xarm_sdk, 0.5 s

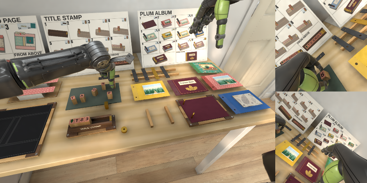R 420 -327 278, 0 0 -100, 100 0 0, 96, tips 15 -12 123, 21 106 124, 4 106 125, -13 107 122, -28 104 102. L 591 -46 34, 0 0 -100, -98 21 0, 17, tips 16 -25 124, 15 -70 126, 6 -44 74, -10 -40 66, -21 -39 59. Base. Camera 102 -26 417, 70 -21 -68, -28 -96 0
right.set_servo_cartesian([420.3, -326.9, 277.7, -179.9, -0.1, 90.0])
right.set_gripper_position(850)
right.move_thumb(14.9, -12.0, 123.1)
right.move_index(21.1, 105.6, 124.2)
right.move_middle(3.9, 106.3, 125.3)
right.move_ring(-12.5, 106.7, 121.6)
right.move_little(-28.1, 104.3, 102.2)
left.set_servo_cartesian([590.6, -45.6, 34.4, -179.9, 0.1, -102.1])
left.set_gripper_position(147)
left.move_thumb(15.5, -25.0, 124.4)
left.move_index(15.3, -69.5, 125.8)
left.move_middle(6.4, -43.8, 73.7)
left.move_ring(-10.1, -40.2, 65.9)
left.move_little(-21.0, -39.2, 59.1)
base.move(0.0, 0.0, 0.0)

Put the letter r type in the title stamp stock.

right.set_servo_cartesian([420.2, -326.9, 277.7, -179.9, -0.1, 90.0])
left.set_servo_cartesian([591.2, -45.7, 34.6, -179.9, 0.1, -102.0])
left.set_gripper_position(73)
left.move_thumb(15.5, -30.0, 124.4)
left.move_index(15.3, -62.5, 125.8)
left.move_middle(6.4, -43.9, 73.9)
left.move_ring(-10.2, -40.3, 65.8)
left.move_little(-21.4, -39.0, 58.8)
